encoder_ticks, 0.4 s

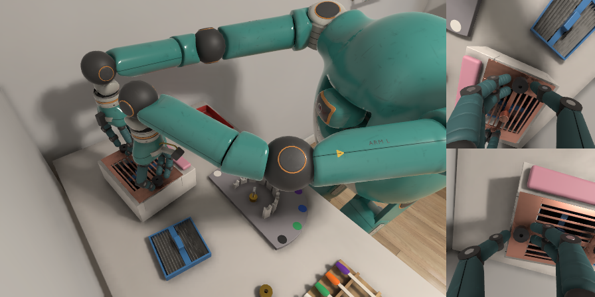R joints 95 35 -49 44 68 -97 -107, 663 -193 100, 0 0 -100, -67 74 0, 32, tips 0 -25 145, 12 24 147, -12 24 146. L joints 99 10 -43 45 -123 101 94, 594 -47 100, 0 -1 -100, 69 73 -1, 31, tips 0 25 145, 12 -24 147, -12 -24 147. Torso joints 429. Base. Camera 589 418 629, -24 -68 -69, -95 32 2
3129,2445,1494,2552,2822,941,835,32,0,-25,145,12,24,147,-12,24,146,3172,2157,1563,2555,648,3198,3118,31,0,25,145,12,-24,147,-12,-24,147,429,0,0,2048

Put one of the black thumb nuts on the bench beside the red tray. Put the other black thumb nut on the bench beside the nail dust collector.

3122,2444,1523,2562,2799,928,1421,31,0,-25,145,12,24,146,-12,24,146,3192,2168,1515,2551,697,3182,2542,31,0,25,145,12,-24,147,-12,-24,146,428,0,0,2048
